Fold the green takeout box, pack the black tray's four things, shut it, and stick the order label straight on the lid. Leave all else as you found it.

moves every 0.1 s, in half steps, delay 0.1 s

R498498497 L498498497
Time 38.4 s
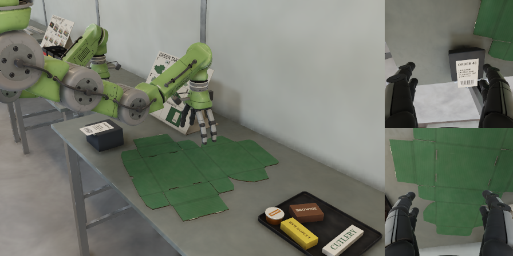C525 R501641537500600500451500587126t518426647i518574647m482574647r482426647e452595480 L404640612500600500549500413126t518574647i518426647m482426647r482574647e373604546

hold
hold
L500498497
hold
hold
R499498496
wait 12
B501504494
B504515480
B507526464
B508530457
B506525464
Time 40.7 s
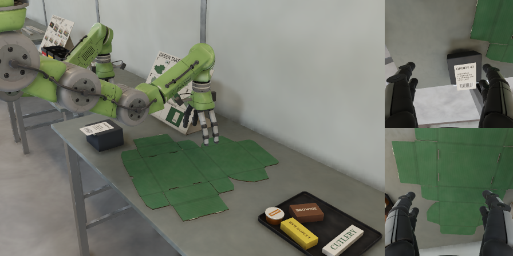C525 R504640534500600500456500590126t518426647i518574647m482574647r482426647e451595481 L411639614500600501544501410126t518574647i518426647m482426647r482574647e376604551

B503514482
hold
hold
hold
hold
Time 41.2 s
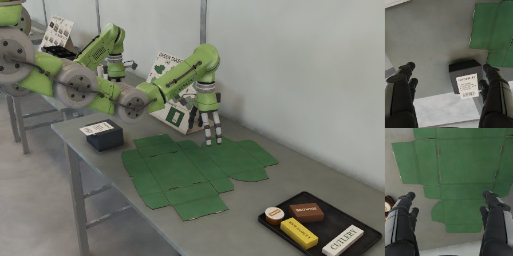C525 R506641533500600500462500592126t518426647i518574647m482574647r482426647e451595481 L419641619500600500539500408126t518574647i518426647m482426647r482574647e380603556

hold
hold
hold
hold
hold
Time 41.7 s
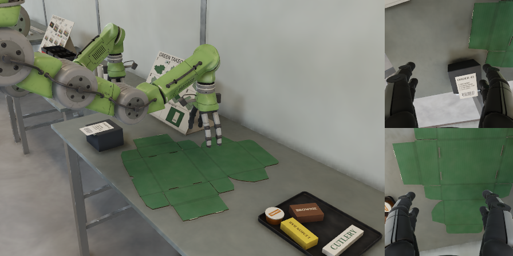C525 R506641533500600499462500592126t518426647i518574647m482574647r482426647e451595482 L419641619500600500538500408126t518574647i518426647m482426647r482574647e380604557

hold
R498502497 L498502497
R497514500e501512502 L498514501e502516503
R497526500e501526502 L498528501e502528503
R499532498e501532502 L499532498e502534503
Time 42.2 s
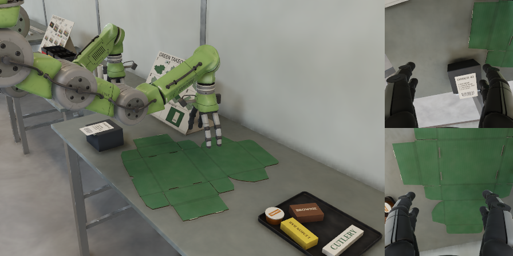C525 R506642532500600500462500592126t518426647i518574647m482574647r482426647e451596482 L419642619500600500538500408126t518574647i518426647m482426647r482574647e380605557

R500520497e503522500 L499520496
Re503508500
hold
hold
hold
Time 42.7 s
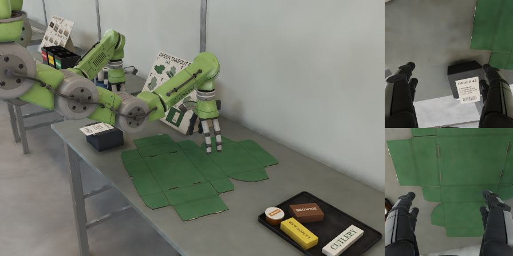C525 R507646533500600500462500592126t518426647i518574647m482574647r482426647e451601482 L419646619500600500539500408126t518574647i518426647m482426647r482574647e380610557

hold
R460522531t500502500i500499500m500499500r500501500 L508500477500528500500t500495500i500505500m500505500r500495500
R424546559t500506502i500491503m500491503r500509503 L519502455502556499500t500489500i500511500m500511500r500489500
R417566563t500502500i500498500m500498500r500502500 L523502442500568497500t500488500i500512500m500512500r500488500
R434574549t500504501i500493502m500493502r500507502 L521500443500566497500t500490500i500511500m500511500r500489500
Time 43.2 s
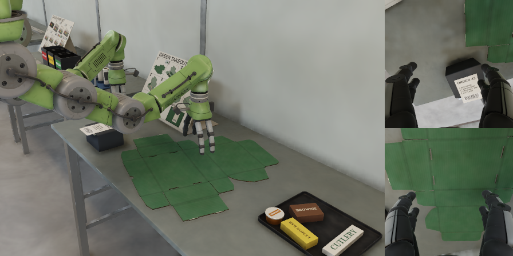C525 R499651539500600500462500592126t518428647i518572647m482572647r482428647e446603484 L421647614500600500520500402121t518569647i518432647m482432647r482568647e380610554

R461584528t500510502i500485503m500485503r500515503 L522500445502566499500t500493500i500511500m500511500r500489500
R484584509t500501500i500499500m500499500r500501500 L524502444502568499500t500495500i500511500m500511500r500489500
R497556500t500496498i500506497m500506497r500494497 L526502443502568499500t500495500i500511500m500511500r500489500
L524502444502566499500t500494500i500511499m500511499r500489499e492496471
Ri500506498m500506498r500494498e502496499 L522502445502566499500t500493500i500511494m500511494r500489494e490492473
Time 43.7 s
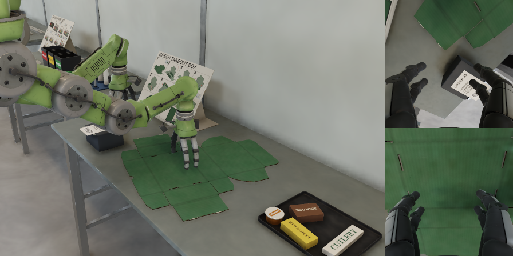C525 R490671546499600499462501592116t518433648i518565649m482565649r482435649e441605487 L428648600502600501459502409091t518556647i518449647m482449647r482551647e378611545

L520502445500568497500t500492500i500512489m500512489r500488489
L520502445502568499500t500491498i500513485m500513485r500487485
L522500445503566498500t500491494i500504493m500504493r500496493
L524502444503566498500t500491491i500503494m500503494r500497494
L524504444503566498500t500491488i500501497m500501497r500499497
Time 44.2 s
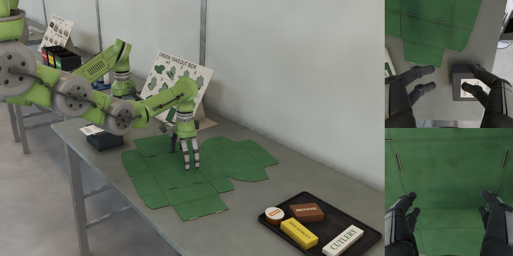C525 R490671546500600500462500592125t518429646i518571647m482571647r482429647e441605487 L434648586504600502414505450059t518543645i518468633m482468633r482532633e375609537

L522502445504566499500t500490492i500503499m500503499r500497499
L522500445504568499500t500489499i500512496m500512496r500488496
L521502443504568499500t500502501i500501500m500501500r500499500
L522502445504566499500t500501496i500498500m500498500r500502500
L522502445504566499500
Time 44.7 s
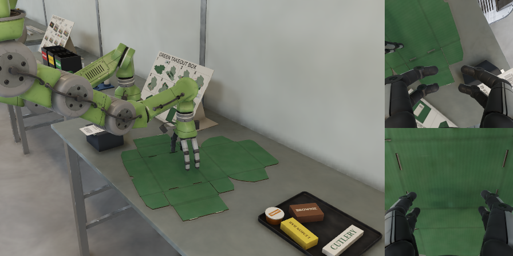C525 R490671546500600500462500592125t518429646i518571647m482571647r482429647e441605487 L440650572506600503401506509038t518529636i518475629m482475629r482525629e373609532

L521502446504568499500e503504490
L521502446504568499500e504508492
L519504447506566501500e501504492
L513506449506566501500e497500490
L508508453506566501500e493502490
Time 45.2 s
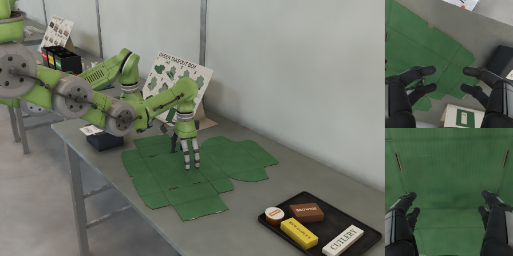C525 R490671546500600500462500592125t518429646i518571647m482571647r482429647e441606487 L447650558508600504424504565046t518531631i518469631m482469631r482531631e373610529

L500512458506566498500e489510491
L493514466507568500500e483512490
L484518470507568500500
L479520473507566500500
L471526479507566500500
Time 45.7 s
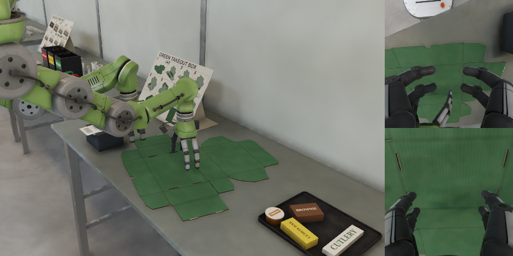C525 R490671546500600500462500592125t518429646i518571647m482571647r482429647e441606487 L447654548510599505477498597046t518531630i518469631m482469631r482531631e368612526

L466528483508566501500
L459530487508566501500
Re501496502 L456530490508568501500e452514487
Re501494502 L451532490508568501500e450522489
Re501492502 L451534490508566501500e450526489
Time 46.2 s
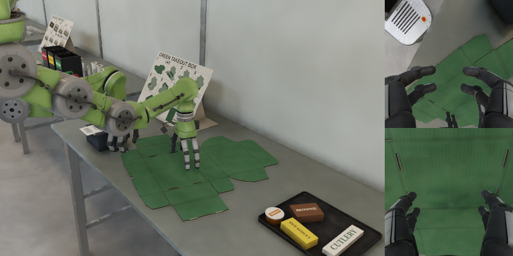C525 R490671546500600500462500592125t518429646i518571647m482571647r482429647e441606487 L437662545512599505537491593046t518531630i518469631m482469631r482531631e356614523

Re503494500 L451534490508566501500e452530487
Re502496503 L453534492511566502500e452530487
L455532492511562502500e455524488
Re500504500 L461526493508554501500e460520489
L472518495506538501500e474514491
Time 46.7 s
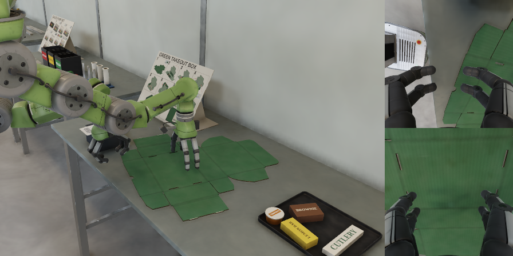C525 R490671546500600500462500592125t518429646i518571647m482571647r482429647e441605487 L425671543514599506582485555046t518531630i518469631m482469631r482531631e342621520

Re501496502 L487508495503520500500e488508496
L494504495501508502500e497504500
Le503500500
L499500498
hold
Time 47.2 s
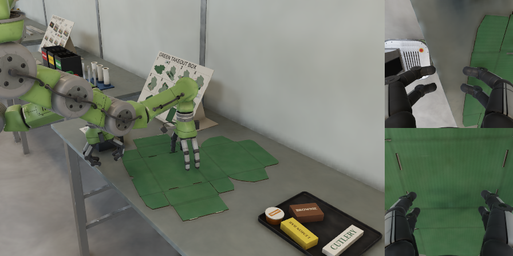C525 R490671546500600500462500592125t518429646i518571647m482571647r482429647e441606487 L421674542514599506591484537046t518531630i518469631m482469631r482531631e338623519

hold
hold
R498498497 L498498497
hold
R499498496
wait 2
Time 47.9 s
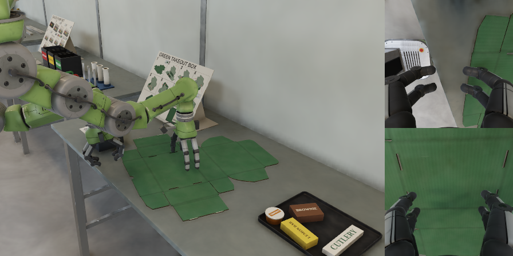C525 R490671546500600500462500592125t518429646i518571647m482571647r482429647e441606486 L421673542514599506591485538046t518531630i518469631m482469631r482531631e338623519

hold
R498526497
R498552497
R499554496 L499498498
R500536497
R499518498
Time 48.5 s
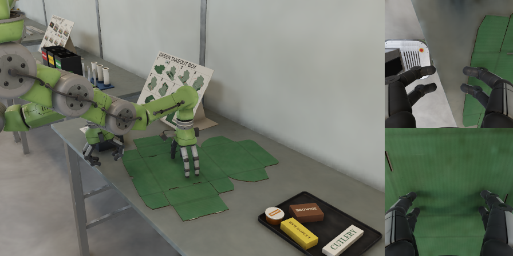C525 R490679546500600499462500592125t518429646i518571647m482571647r482429647e442605487 L421673542514599506591485538046t518531630i518469631m482469631r482531631e338623519

hold
hold
Rt500501501
R496514491
R491514470r500502501
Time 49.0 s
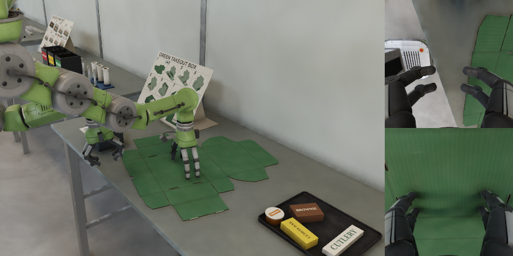C525 R490680546500600500462500592126t519428646i518571647m482571647r482428646e442603488 L421673542514599506591484538046t518531630i518469631m482469631r482531631e339623519

R483514446
R475514430
R473514424
R474514425i500497501
R474514428i500496501m500497501
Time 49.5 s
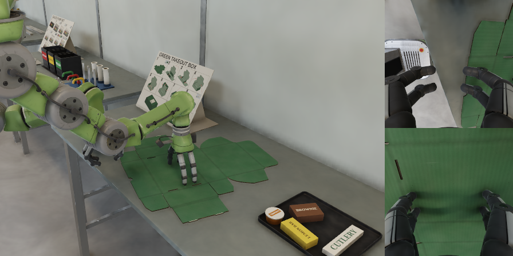C525 R487680536501600500461501592126t518429647i518573646m482573646r482429647e436618477 L421673542514599506591485538046t518531630i518469631m482469631r482531631e339623519

R475514430
R476514429i500496502
R475514427i500496502m500496501
R476514429i500495502
R475514434t501501500
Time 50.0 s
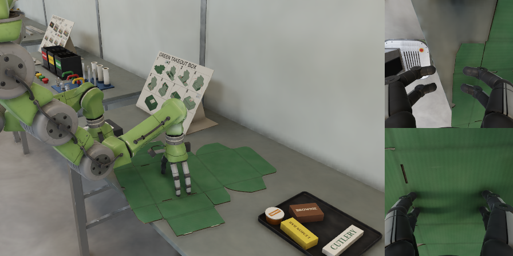C525 R482680519501600500461501592126t518429647i518573646m482572646r482429647e428629465 L421673542514599506591485538046t518531630i518469631m482469631r482531631e339623519

R478514442
R483514456i500494501r500500499
R488514469i500494502
R492514481m500497502
Rt501499501i500494502
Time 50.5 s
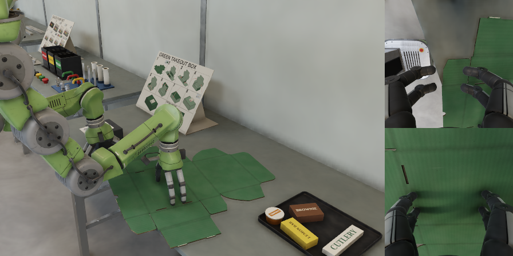C525 R479680509501600500461500592126t518430647i518572646m482571646r482430646e423634457 L421673542514599506591484538046t518531630i518469631m482469631r482531631e339623519

R495514489
hold
R499512491t502499500r500500501 L501500494
R513498498 L509502474502500499500
R526484506500498500500t501498499 L519506455502500496500
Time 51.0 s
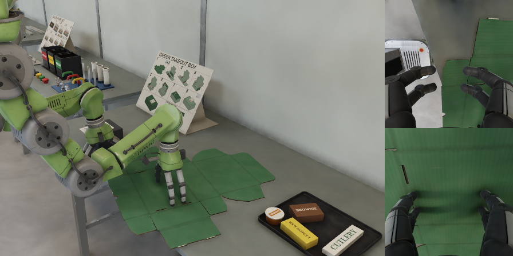C525 R479680508500600500461500592124t519430648i518570647m482571647r482429646e423634457 L421673541514599506591484538046t518531630i518469631m482469631r482531631e339623519

R526490509m500497500 L524506444
R513508505t499500499i500502500m500501499 L526506443501500494500
R503522500i500504499 L522506441501498494500
R497522500i500504499m500503499 L520506442501498494500
R495522496i500503499 L521508443
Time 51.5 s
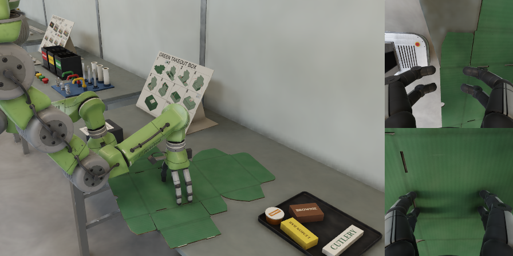C525 R484680510500600501460499592123t519429646i518569647m482569647r482429647e427632459 L428675527518598508590480538046t518531630i518469631m482469631r482531631e340625525

R495522496i500503499 L524510444500500497500
Ri500504499m500502499 L527508444501500494500
Rt499501501 L525508448
L518516460501500494500
Ri500504499m500501500 L513524474503500493500
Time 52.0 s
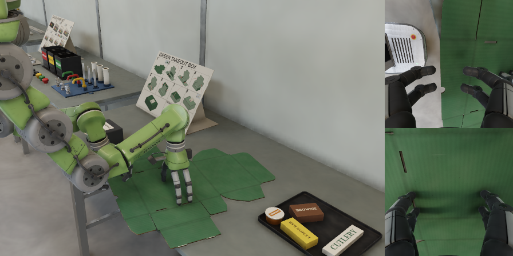C525 R484680510500600501460500592126t519428646i518571646m482571646r482429647e427631459 L434677512522597510589476538046t518531630i518469631m482469631r482531631e347627528

Rr500501500 L508528487501500492500
Rt499502501 L504528495501500492500
R495522496500500500500 L500522500
L501514502502502496500
Ri500502500 L503506500500500497500
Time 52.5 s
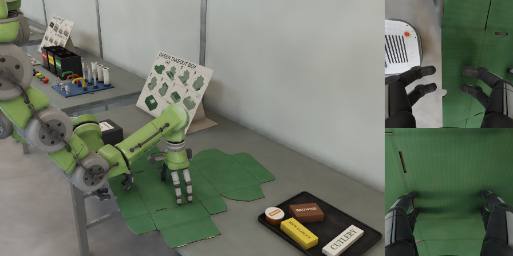C525 R483680510501600500461500592126t519428646i518572646m482572646r482428646e427631460 L435684510527595512588470538046t518531630i518469631m482469631r482531631e346630529

Rt499503501i500501500m500499500
hold
Rt499504501
Rt499504502m500499501
Ri500500501r500502501
Ri500499501 L502502503
Rt499505502
Rm500498501 L504502502
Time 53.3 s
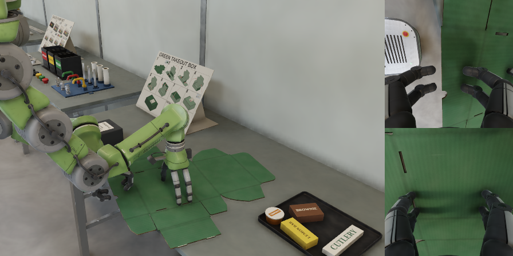C525 R483680510501600500461500592126t519428647i518572647m482572647r482429646e427631460 L435685510528595512587469538046t518531630i518469631m482469631r482531631e346630529

hold
Ri500498501
Rt499506501i500498500
R495524496t499504501i500498501r500503501 L507500503
R495532496t500506502i500492502m500493502r500508502 L517500507
R497536495t500508503i500489503m500490503r500510503 L527496510
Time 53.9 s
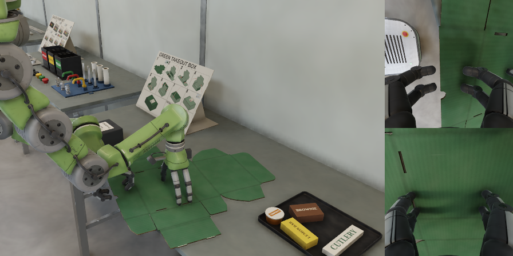C525 R483680510501600501461500592126t519427646i518572646m482571647r482429646e427631459 L436684510529595512587469538046t518531630i518469631m482469631r482531631e346630529

R495538493t500507503i500491503m500492503r500509503 L529488514498500504500
Rt500507502i500493502m500493502r500507502 L528472515
Rt500506502i500494502m500495502r500505502 L524456520
L523448525
Ri500495502m500495501 L523448535502500496500i500503499m500503499
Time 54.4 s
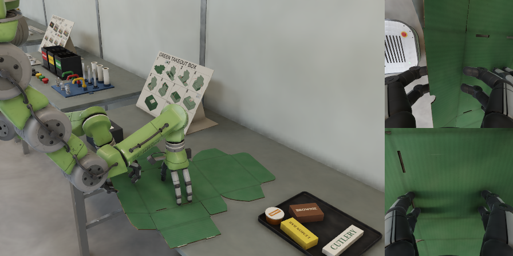C525 R483680510501600501461499592126t519427646i518571646m482571647r482430647e427631459 L441678514527596511588470538048t518531630i518467632m482466632r482531631e351629526

Rt499505502m500496501r500504501 L526454543503500493500m500504498
Ri500496502 L530460550504500495500i500504498
Rm500497501r500503501 L537468552504500495500m500505498
Rt499504501i500497501r500502501 L543476553i500505498
Rm500498501 L547486550m500505498
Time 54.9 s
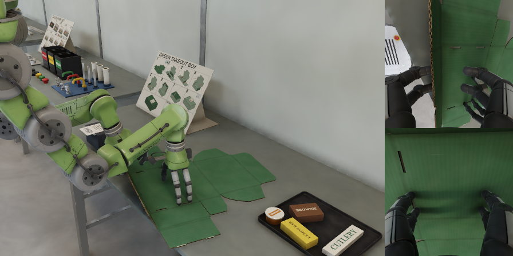C525 R484680510501600501461500592126t519427646i518572646m482571647r482430647e427631460 L448668525532594513586466537047t518531630i518468631m482467631r482531631e354628525

L556498544
Rr500501501 L558512537i500504499m500505499
Ri500497501r500501500 L556522531
Rt499503501 L547524521
Ri500498501m500498500 L528514512
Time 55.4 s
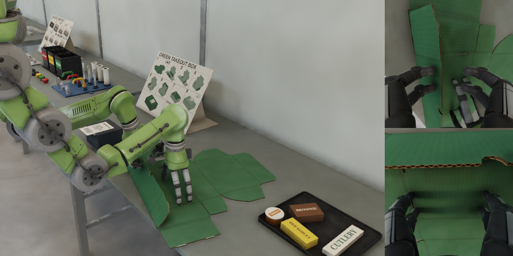C525 R484680510501600501461500592126t519427645i518572646m482571647r482430647e427631460 L460669535532594514586466537045t518531630i518470630m482470630r482531631e365628524

L500500500500500503500i500501500m500503500
Rm500499501 L472486488498500504500i500501501
Rm500499501 L449482477497500507500
R494536492r500501501 L437490473i500498501m500500501
L439502472
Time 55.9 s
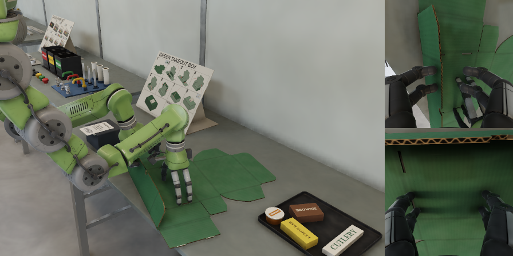C525 R484680510501600501461500592126t519427645i518572646m482571646r482430646e427631460 L454667532529595512587469537044t518531630i518471630m482472629r482531631e364627524

L447516477m500499501
L458522483m500499501
L475518488i500499500m500498500
L488510494m500498500
L498506497
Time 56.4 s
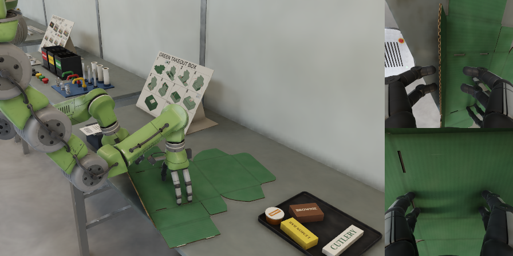C525 R484680510501600501461500592126t519427645i518572646m482571646r482429647e427631460 L442670527529595513587469537046t518531630i518469631m482470631r482531631e351628525

hold
hold
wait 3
L506504501
hold
L506502501
